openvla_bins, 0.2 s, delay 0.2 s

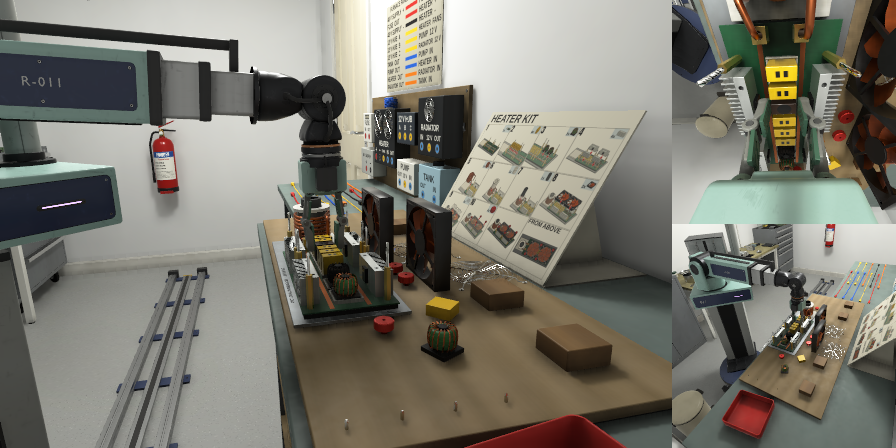R -19 27 762, 3 97 24, 98 -8 19, 36. Base. Camera 276, -3 -97 -24

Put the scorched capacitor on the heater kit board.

128 128 128 128 128 128 52 128 128 128
